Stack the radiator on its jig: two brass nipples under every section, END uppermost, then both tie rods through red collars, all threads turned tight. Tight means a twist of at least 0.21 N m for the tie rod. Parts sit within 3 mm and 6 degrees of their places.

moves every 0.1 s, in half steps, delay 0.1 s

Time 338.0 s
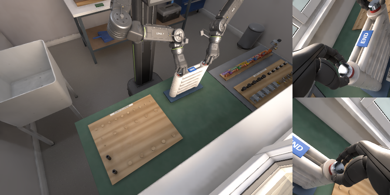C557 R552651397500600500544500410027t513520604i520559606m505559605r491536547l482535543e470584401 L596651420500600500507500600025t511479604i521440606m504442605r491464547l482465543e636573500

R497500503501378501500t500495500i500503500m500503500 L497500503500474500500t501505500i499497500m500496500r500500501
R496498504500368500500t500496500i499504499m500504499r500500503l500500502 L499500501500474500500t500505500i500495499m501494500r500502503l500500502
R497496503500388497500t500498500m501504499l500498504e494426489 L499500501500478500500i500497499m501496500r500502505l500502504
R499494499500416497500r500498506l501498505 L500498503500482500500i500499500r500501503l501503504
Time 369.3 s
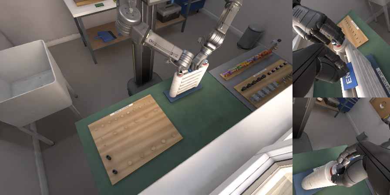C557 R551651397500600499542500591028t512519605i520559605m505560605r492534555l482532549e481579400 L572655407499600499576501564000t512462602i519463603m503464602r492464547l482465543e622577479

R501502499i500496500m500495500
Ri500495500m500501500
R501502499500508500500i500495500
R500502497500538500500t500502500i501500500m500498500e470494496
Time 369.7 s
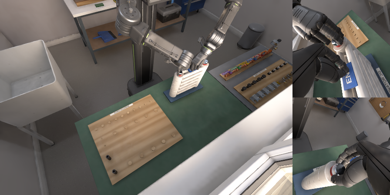C557 R551651397500600499543501590027t512517605i520555605m505558606r492534555l482532549e481579400 L572655407499600499576501564000t512462602i519463603m503464602r492464547l482465543e622578479

R500502497500572500500t501513497i499495498m500492498r500500499
R500502497500598500500t502521494i498491497m500489496r500500497l501501498e428474494
R500500497501604499500t503526491i498487496m500485494
R503498497503576497500t504527490i498486495m499483493
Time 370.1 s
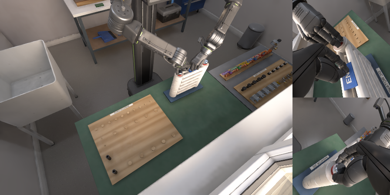C557 R551651397499600499575502566022t510522604i520553605m506558606r492534554l482533548e473577399 L572655407499600499576501564000t512462602i519463603m503464602r492464547l482465543e622578479

R504498496503542497500t507530488i497485494m498480491r500500498l500500498
Rt509532485m498477489r500500498
Rr500500498l500500498
Rr500500498l500501498
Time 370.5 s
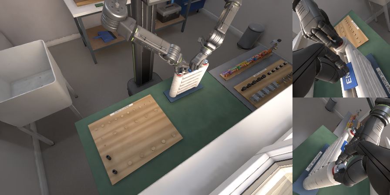C557 R551651398500600500589500545019t510524603i520551604m509558606r492534551l482533546e468574399 L572655407500600499576501565000t511462602i519463603m503464602r492464547l482465543e622578479

Ri498486494r500500498
hold
Rt508531485m494477489r500501498l500501498
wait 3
Rt509531485m494476488r500501499
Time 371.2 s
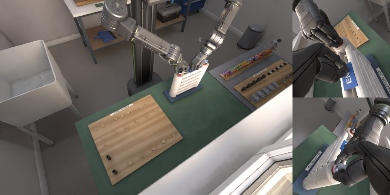C557 R551651398500600500589500545018t512524603i522551604m510558605r492535548l482535543e467574399 L572655407499600499576501564000t512462602i519463603m503464602r492464547l482465543e622578479

hold
hold
R504498487t499528486i497487495m501477491r499501500
Rt496516492i497488495 Lt503487495
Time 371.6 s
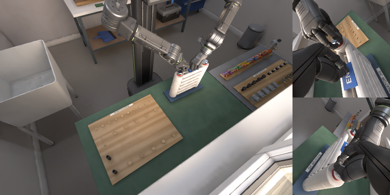C557 R551651399500600500589500546000t523541597i520547603m501554605r492535547l482535543e468574399 L572655407499600499576501565000t512461602i519462603m503464602r492464547l482465543e621578479

Ri496487494 Lm501502498
Rt495516491i496485494m505480491
Rt495517490m505479490
Ri496484493m502478489 Li498505498
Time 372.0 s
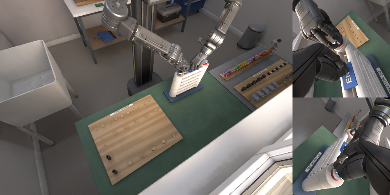C557 R552651398500600500589500545000t525542598i524546604m505554606r491536547l482535543e468574399 L572655407499600499576501565000t512461602i519462604m503463602r492464547l482465543e622578479

Rt493519489i491485493m496477489
Ri494483493m496477489
Ri497481492
Rm496477488
Rt495518489i496480490m497477488
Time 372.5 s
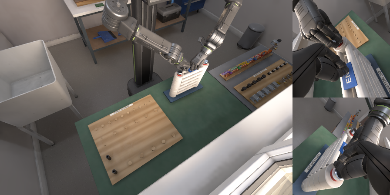C557 R552651399500600500589500545000t524543598i520547605m507552606r491536547l482535543e468574399 L572655407499600499576502564000t512460602i519462604m503462602r492464547l482465543e621578479

hold
Rm497477488
R493504490t495519488m498476488
R492504503
R492500511m498476487
R489492514499502501500i495479490
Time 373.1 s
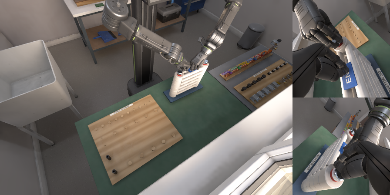C557 R552651399501600500589500545000t522544599i521547605m505551607r491536547l482535543e468574399 L572655407499600499576502564000t512460602i519462604m503462602r492464547l482465543e622578479

R488480513
R489472506
R491476497t497519487
R496486493i496478490m499487492
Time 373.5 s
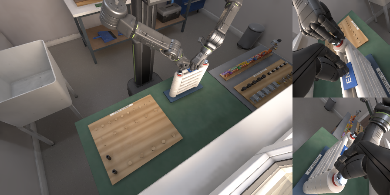C557 R551648402500600499589500545000t521544599i519548606m505541603r491536547l482535543e466571399 L572655407499600499576501564000t512460602i519462604m503463602r492464547l482465543e622578479

Rt497520487m500499501
Ri495477489
Rt496513492i496481493m500504504r500501498l500501499 L501500499500500500500
Rt495505496i497485495m501506504
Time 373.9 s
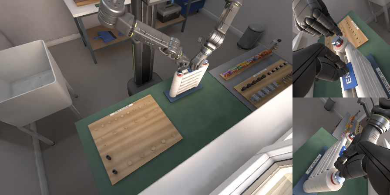C557 R550646402500600499590500544000t520544599i520548606m504529596r491536547l482535543e465570399 L572655407499600499577501564000t512460602i519463604m503462602r492464547l482465543e622578479

Rt495497500i496490497m501508505l500501498
Rt496491503i497496499m501509506r500501499l500500499
Rt497493502m501508505r500499501l501499501
Rr500499503l501498503
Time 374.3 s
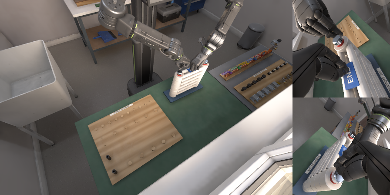C557 R551647401500600500590500544000t515539600i520545606m505535601r491537545l481536541e465570399 L572655406499600500577501564000t512460602i519462604m503462602r492464547l482465543e622577479

Rr500498504l501499504 L499502504
Rt498497501r500499503l501499503 Lt501495497i500502499m501501500r499499499l500499499
Lt500502500i501499500m501498502l500500499
Rr500500501 Lt500502500i501498501r500500501l501501501
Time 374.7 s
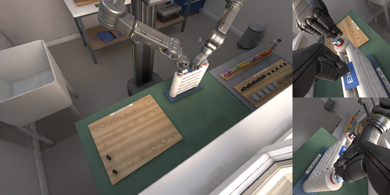C557 R551646401500600499590500544000t514537601i520544606m505539603r491535549l482534545e465570399 L572655406499600499576501564000t512460602i520461604m504462602r492464547l481464543e622577479

Rm500502501l500500501 Lt499502500m500497502r500501503l501502502
Ll501501503
Ri499497499 Lr500501502
Lt498501500i501499501r500501502
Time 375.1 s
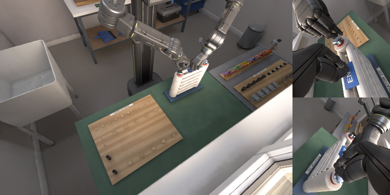C557 R551646401500600499590500544000t514536601i520544606m505539603r491535550l482534546e465570399 L572655406499600499576501564000t513463602i520460605m504462603r491464549l482466544e622577479

Ll500500501
Rt498499501 Li501498501
Lm499496502
Rt498492502i501500500m500503502r500499505l500499504
Rt498495502i500499500 Lt498502499
Li501498501
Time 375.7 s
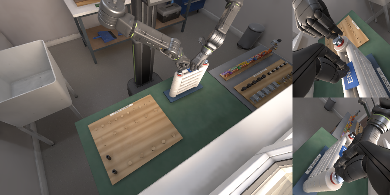C557 R551647401500600499590500544000t514535602i520543606m505540604r492535552l482534547e465570399 L572655406499600499576501564000t512463602i521460605m504461603r492465551l482466546e622577479

Lt499502500
Rt500501500
hold
Rt500502501 Li502497501
Lt499501500
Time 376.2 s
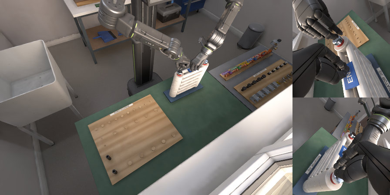C557 R551647401500600499590500544000t512531603i520542605m505542605r492534555l482533550e465570399 L572655406499600499576501564000t512464602i521461605m503460604r492465551l482466546e622577479

Rt500503501
Rt501504500 Li501497501
Rt501506498i499497499m500497498
Rt503520491i497490495m499490494r500500498l501500499
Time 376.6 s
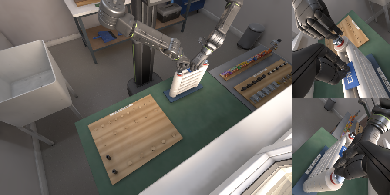C557 R551647401500600499590500544000t512534605i520542606m505542606r492534555l482533550e465570399 L572655406499600499576501564000t512464601i521460605m503459604r492465551l482466546e622577479

Rt505531482i495484492m499484490l501500498
Rt503522489i497489494m498489494r500500497
Rt501512494i499494497m498495497l501500498
Rt500505497i498498499m499499499
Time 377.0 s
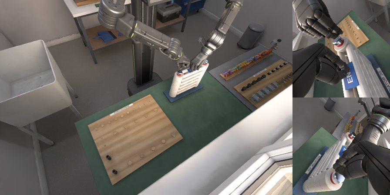C557 R551647401500600499590500544000t513539603i521539604m505539604r492534553l482533548e465570399 L572655406499600499576501564000t512464601i521460605m503459604r492465551l482466546e622577479

R500498500500492500500t500498499i499503501m500504500l500500499
R500498497500482500500t500486501i501512502m500515502r500500502l500500501 Li501498501
R501498496500470500500t500478502i501520502m500522502l500500503
R500498494500462500500t500479501i501518500m500520501
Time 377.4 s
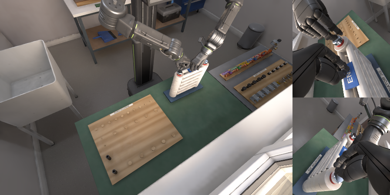C557 R551646401500600499587500550005t513531603i521547606m504549605r492534553l482533548e465571399 L572655406499600499576501564000t512464601i521460605m503459604r492465551l482466546e622577479

R501496493500456500500t500488501i499513499r500500502
R501496493500454500500m501504500
R503496491500452500500m501500500
R503496491500452500500e544510501
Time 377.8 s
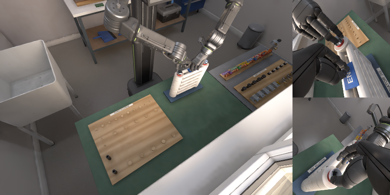C557 R551646399500600499571500570037t513515604i521564606m505564606r492534555l482533550e469574399 L572655406499600499576501564000t512464601i521460605m503459604r492465551l482466546e622577479

R501498493500454500500i499500500e547506501 Li500498501
R503498494500456500500
R500498497500468500500
Lt499500500
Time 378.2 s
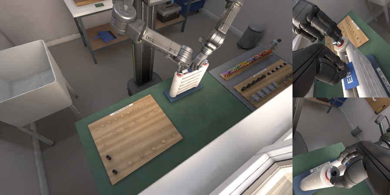C557 R551646398501600500550500587037t513515604i520564606m505564606r492534555l482533550e476576399 L572655406499600499576501564000t512464601i520460605m503459604r492465551l482466546e622577479

R499500501 Li501499500
hold
R500506500500496500500 Lm500500501
R499514499500492500500
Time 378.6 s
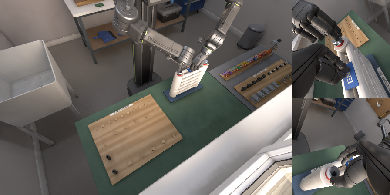C557 R551646397501600500546500589037t513515604i520564606m505564606r492534555l482533550e478576399 L572655406499600499577501564000t511464602i520461604m503460604r492465551l482466546e622577479

R500524500500490500500 Lm500499501
R500530500
R501524501
hold
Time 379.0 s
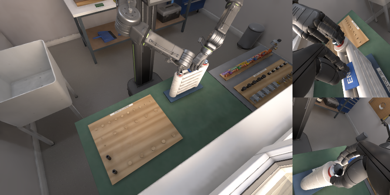C557 R551650397501600500542500591037t513515604i520564606m505564606r492534555l482533550e480578400 L572655406499600499577501564000t511464602i520461604m503460604r492465551l482466546e622577479

Li500498501
hold
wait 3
R499496504
R497496506
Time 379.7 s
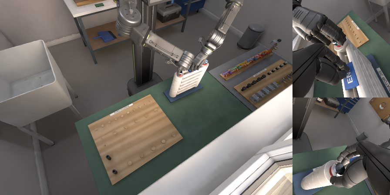C557 R551651397501600500541500591037t513515604i520564606m505564606r492534555l482533550e481579400 L572655406499600499577501564000t511464602i520460605m503460605r492465551l482466546e622577479

hold
hold
hold
hold
hold
